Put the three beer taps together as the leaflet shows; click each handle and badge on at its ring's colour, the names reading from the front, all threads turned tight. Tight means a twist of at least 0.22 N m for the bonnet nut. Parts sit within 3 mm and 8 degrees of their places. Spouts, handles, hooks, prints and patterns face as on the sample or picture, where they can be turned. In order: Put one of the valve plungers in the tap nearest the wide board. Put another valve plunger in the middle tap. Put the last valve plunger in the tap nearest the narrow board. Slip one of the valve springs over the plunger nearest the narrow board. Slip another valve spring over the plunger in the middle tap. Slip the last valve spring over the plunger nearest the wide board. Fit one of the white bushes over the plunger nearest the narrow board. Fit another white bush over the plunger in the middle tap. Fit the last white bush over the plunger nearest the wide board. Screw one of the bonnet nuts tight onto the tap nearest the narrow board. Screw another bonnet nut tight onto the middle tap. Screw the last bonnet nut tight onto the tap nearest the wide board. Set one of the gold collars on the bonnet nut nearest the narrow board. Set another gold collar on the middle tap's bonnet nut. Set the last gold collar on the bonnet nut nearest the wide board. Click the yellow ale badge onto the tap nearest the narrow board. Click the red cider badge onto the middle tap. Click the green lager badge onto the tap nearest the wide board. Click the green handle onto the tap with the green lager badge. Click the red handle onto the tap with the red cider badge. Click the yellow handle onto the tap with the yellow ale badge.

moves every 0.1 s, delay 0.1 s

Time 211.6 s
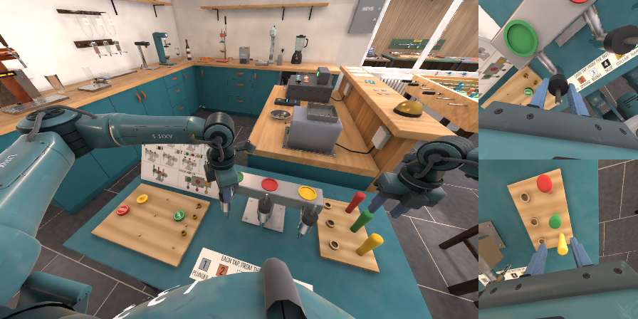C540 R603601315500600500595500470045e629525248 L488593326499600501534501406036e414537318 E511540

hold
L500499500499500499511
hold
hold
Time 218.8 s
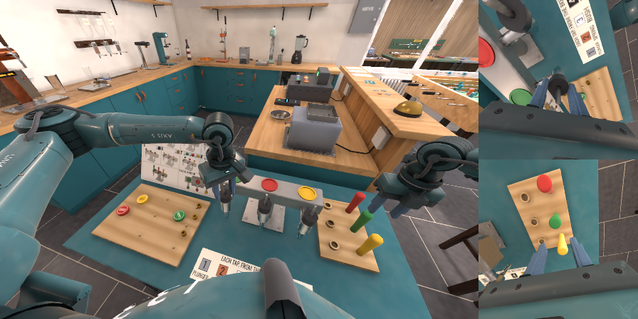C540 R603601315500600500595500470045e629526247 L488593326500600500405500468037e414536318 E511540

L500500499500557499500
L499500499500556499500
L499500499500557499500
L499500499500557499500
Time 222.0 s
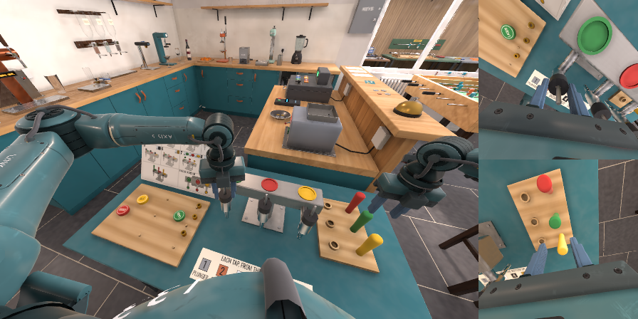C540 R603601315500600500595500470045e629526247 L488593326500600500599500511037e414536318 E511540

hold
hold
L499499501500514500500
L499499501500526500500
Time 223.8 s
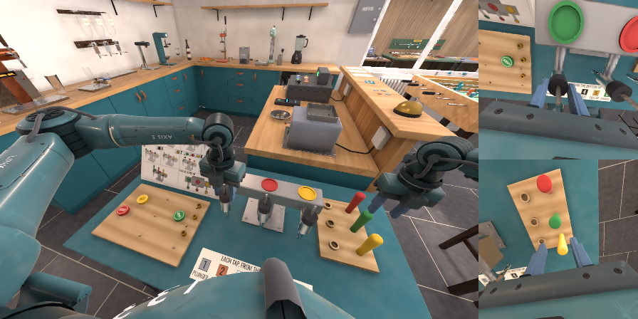C540 R603601315500600500595500470045e629526247 L488593326500600500592500460037e414537318 E511540

hold
L500500500500501500500
hold
L500498500
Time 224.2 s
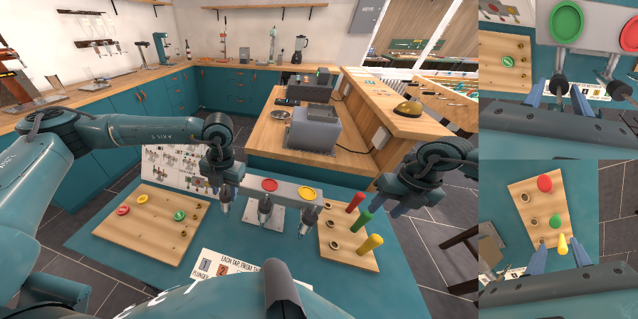C540 R603601315500600500595500470045e629526247 L488593326500600500591500460049e414537318 E511540

L500487500
L499475500e499483499
L496464500e496479497
L491459499500500500481
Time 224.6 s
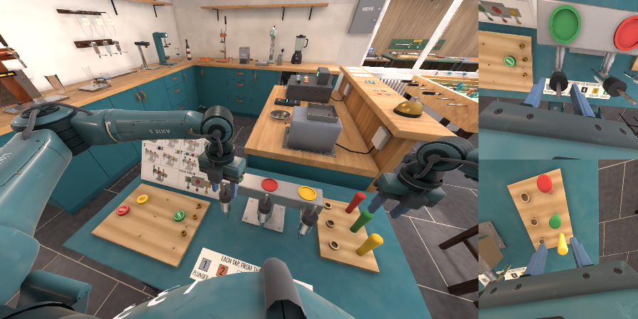C540 R603601315500600500595500470045e629526247 L488586326500600500591500459049e413531317 E511540

L483470497
L476487496
L467507494
L461522493
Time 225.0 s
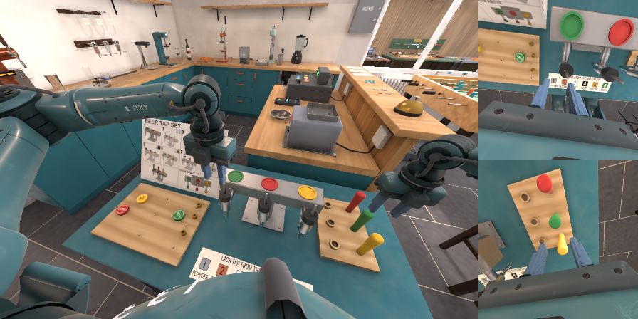C540 R603600315500600500595500470045e629525247 L480575325500600500591500459030e403529312 E511540

L461533493
L463538493
L466541493
L468543494e476512475
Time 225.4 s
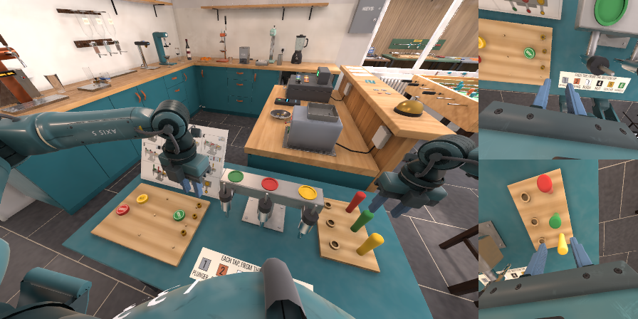C540 R603600315500600500595500470045e629525247 L463590322500600500591500459030e389537301 E511540

L472545495
L476547495
L480550495
L485549497
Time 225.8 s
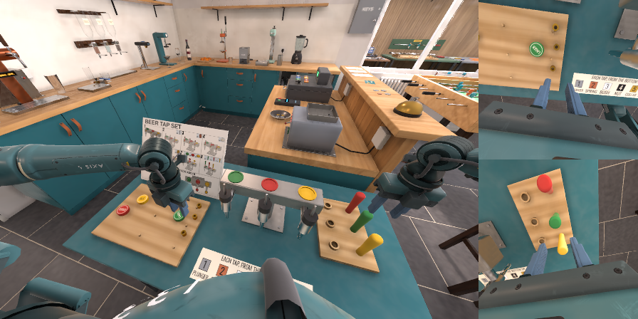C540 R603601315500600500595500470045e629526247 L451610320500600500591500459030e382543293 E511540

L492542499
L496532500
L499517500
hold
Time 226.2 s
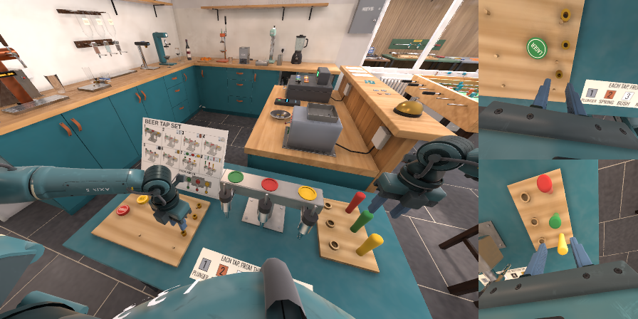C540 R603601315500600500595500470045e629526247 L448627319500600500591500459030e382547293 E511540

hold
hold
L501507500
L503515500
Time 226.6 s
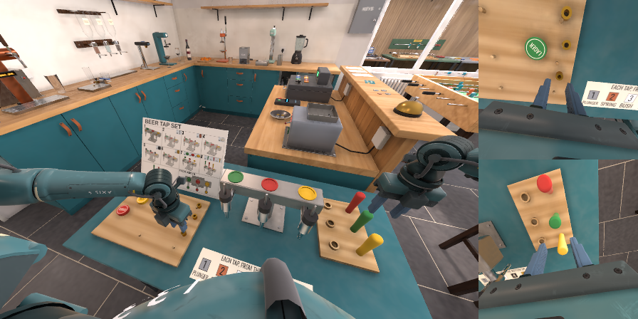C540 R603601315500600500595500470045e629526247 L448628319500600500591500459030e383548293 E511540

L503520500
L501521500
L500518500
L500514500
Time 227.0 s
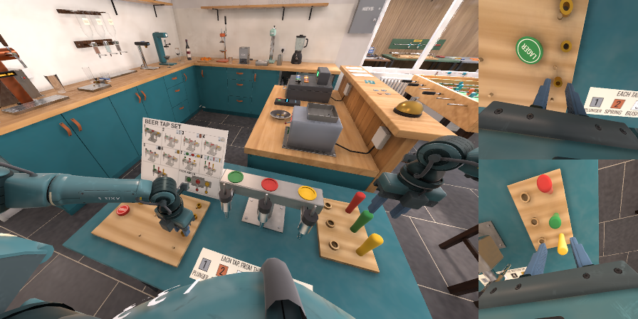C540 R603601315500600500595500470045e629526247 L449636319500600500591500459030e385551295 E511540

L500507500
hold
hold
L500500500500500500470
hold
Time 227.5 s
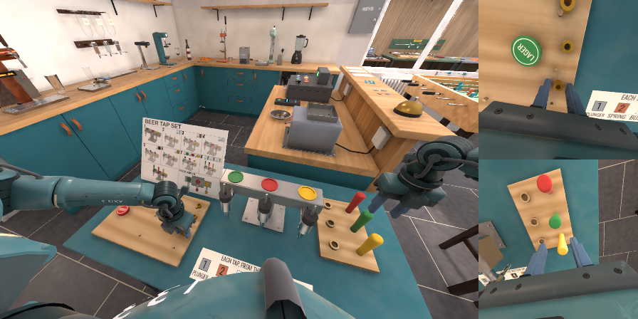C540 R603601315500600500595500470045e629526247 L449639319500600500591500459030e385552295 E511540

hold
hold
hold
hold
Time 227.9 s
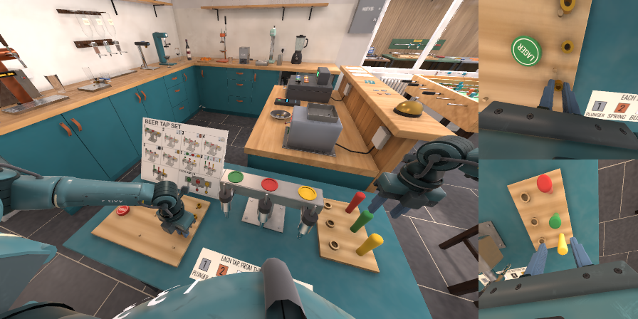C540 R603601315500600500595500470045e629526247 L449639319500600500591500459016e385552295 E511540

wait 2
L500489500
L501476500e495487498
L503462500
L505453500
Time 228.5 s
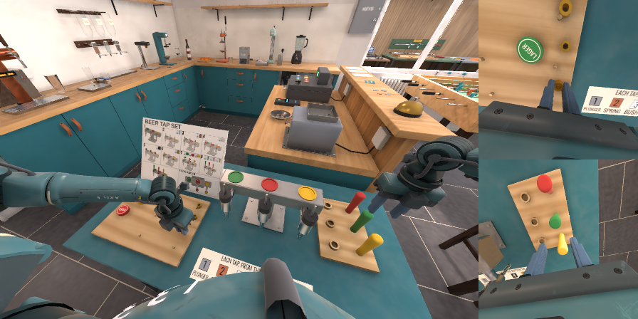C540 R603601315500600500595500470045e629526247 L449630319500600500591500459016e384548294 E511540

L511449499
L516449499
L522453498
L527455497
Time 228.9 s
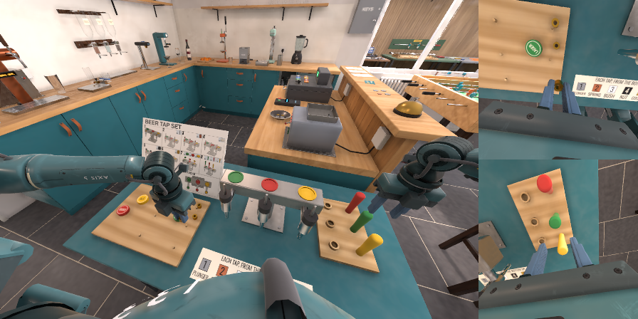C540 R603601315500600500595500470045e629526248 L456608319500600500591500460016e385542297 E511540

L533459497e524484526
L537463497
L541468496
L544473495
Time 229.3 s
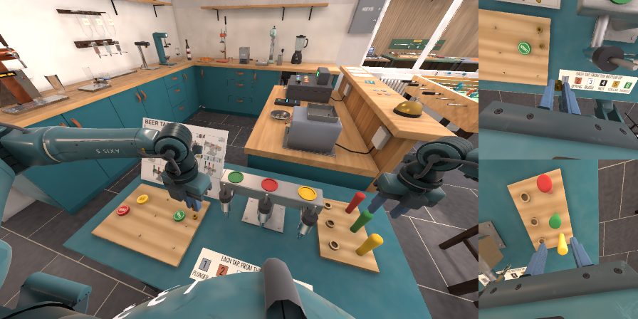C540 R603601315500600500595500470045e629526247 L472591317500600500591500459015e397536309 E511540

L547477495
L549479495
L550483495
L551486495500500500500e553487517
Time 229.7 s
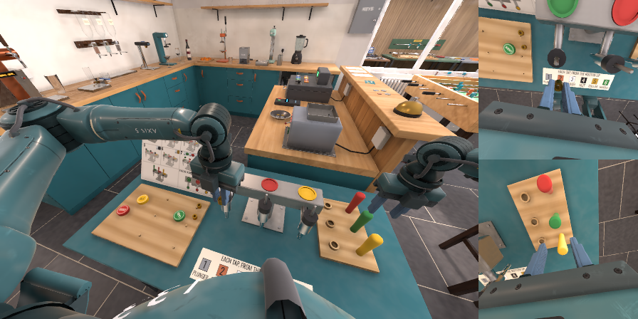C540 R603601315500600500595500470045e629526247 L492582315500600500591500459015e418532319 E511540

L552488495
L552488495
L552489495
L552490495
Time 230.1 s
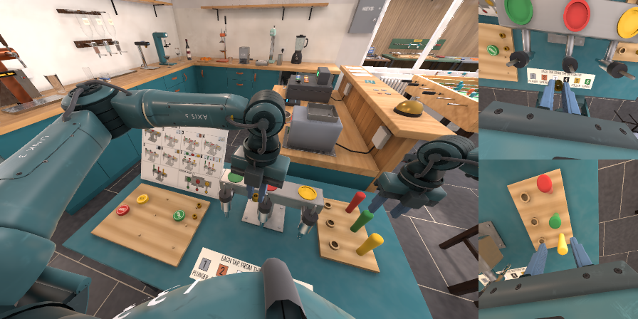C540 R603601315500600500595500470045e629526247 L515577312499600500591500460015e441527323 E511540

L553491494
L552492494
L550494495
L544498496
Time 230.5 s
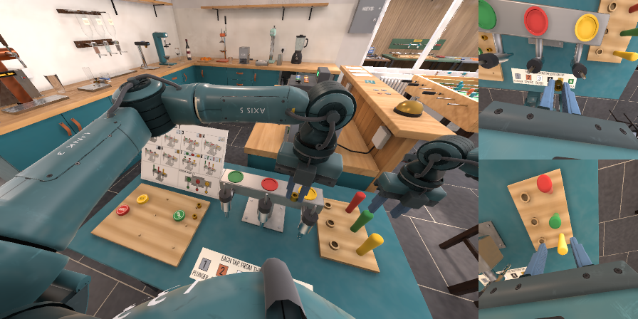C540 R603601315500600500595500470045e629526247 L537573310499600499591500460015e463525321 E511540

L530504498
L515508499
L505506500
hold
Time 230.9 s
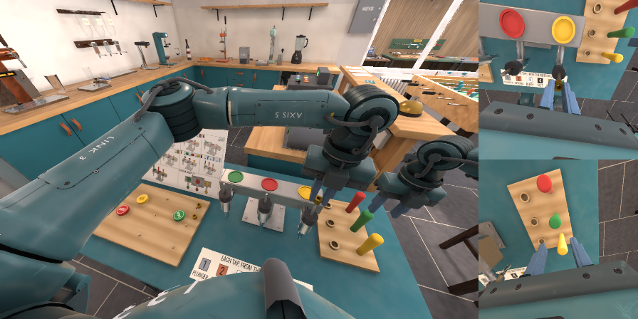C540 R603601315500600500595500470045e629526247 L546575309500600500591500459015e472526318 E511540

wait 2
L500504500
L500508499
L501508499
L501506500
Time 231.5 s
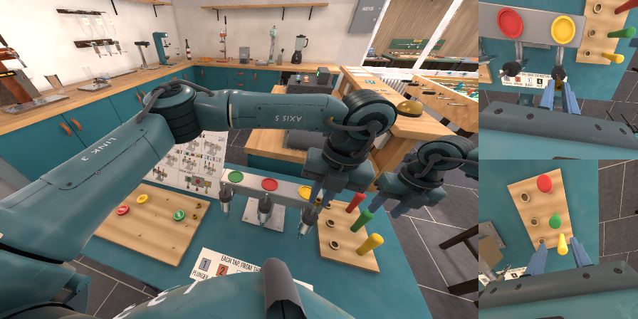C540 R603601315500600500595500470045e629526247 L546577309500600500591500459015e472527318 E511540

L500506500
L499507500
hold
hold
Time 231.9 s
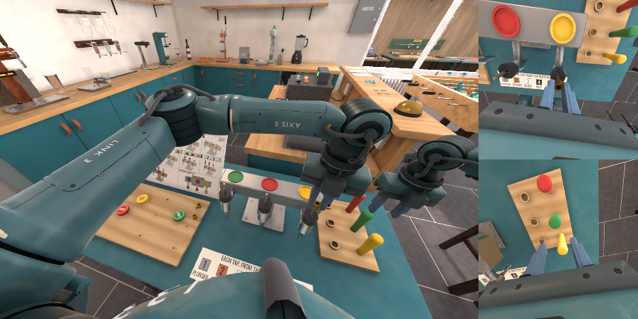C540 R603601315500600500595500470045e629526247 L546580309500600500591500459015e471528319 E511540

L500500500
hold
L500502500
L500511500
L500521500
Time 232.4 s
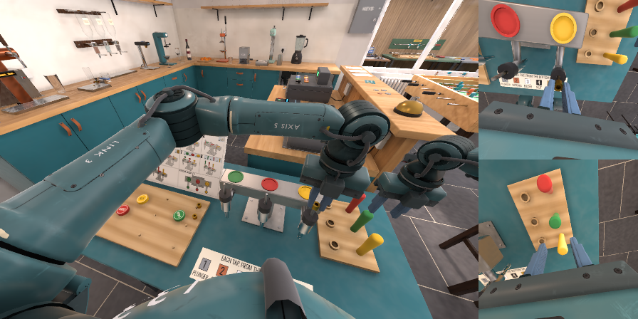C540 R603601315500600500595500470045e629526247 L546581309500600500591500459015e471528319 E511540

L500522500
L500516500
L500508499
L500503499
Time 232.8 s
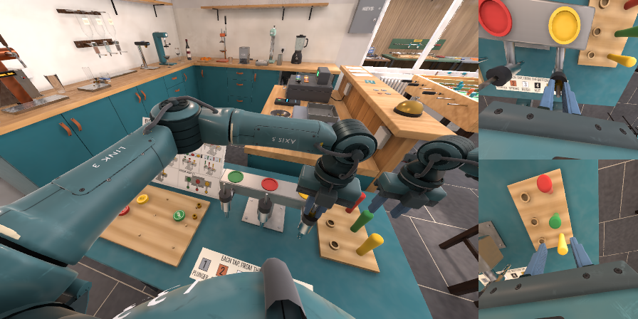C540 R603601315500600500595500470045e629526247 L546589309500600500591500460015e472533319 E511540

hold
hold
L500501500500500500514
hold
hold
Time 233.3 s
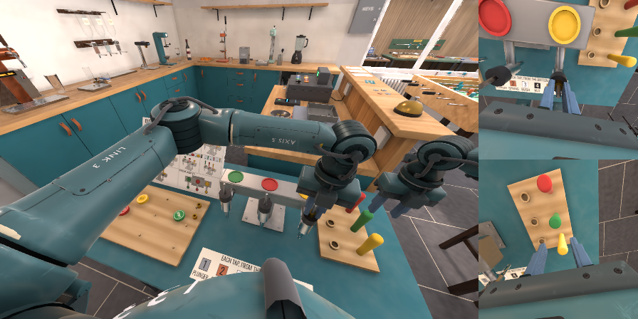C540 R603601315500600500595500470045e629526247 L546589309500600500591500460024e472533319 E511540

hold
hold
L500500500
L500493500
L499481500500501500500
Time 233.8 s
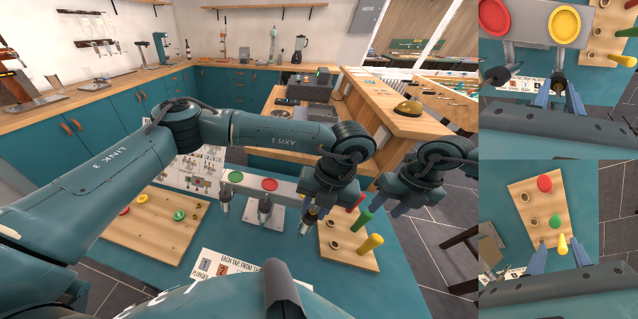C540 R603601315500600500595500470045e629526247 L546588309500600500591500460029e472532319 E511540

L494468502
L486459505500502500500
L473460508500503500500
L461469512500503500500
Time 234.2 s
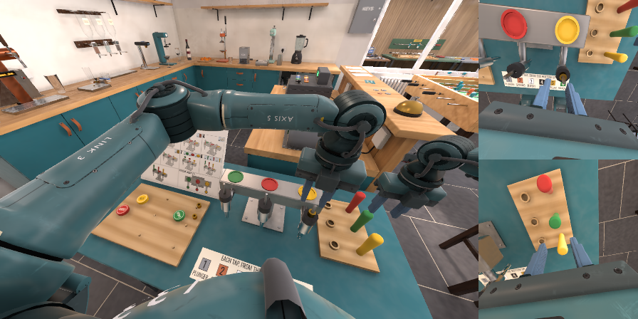C540 R603601315500600500595500470045e629526247 L540573310500600500590500457029e465525320 E511540

L452480515500503500500
L449490515500504501500
L447496515500504501500
L447501515499505500500e447503500
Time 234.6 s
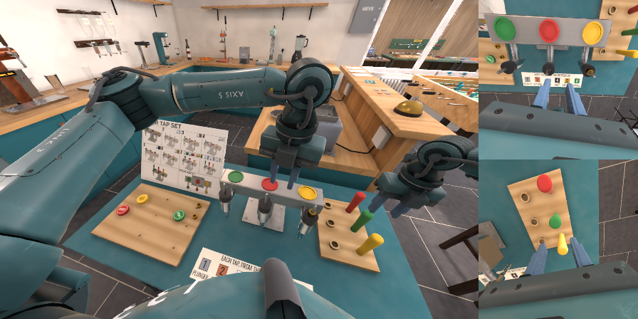C540 R603601315500600500595500470045e629526247 L518567317500600501588500452029e444523323 E511540

L447506515499505500500e446504496
L447509516500505501500e448508493
L448511515500504501500
L449514515500505501500
